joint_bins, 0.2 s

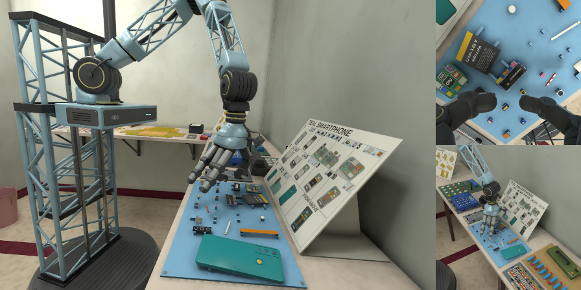R joints -22 45 -41 116 49 38 74, 636 -101 74, 0 0 -100, -58 -81 0, 30, tips 0 -28 158, 30 122 160, 0 25 160, -30 125 156. Torso joints 531. Camera 740 -684 314, -25 94 -22, 96 27 6

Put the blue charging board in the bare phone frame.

120 137 118 125 142 135 184 49 128 128 128 128 128 128 128 128 128 128 128 128 128
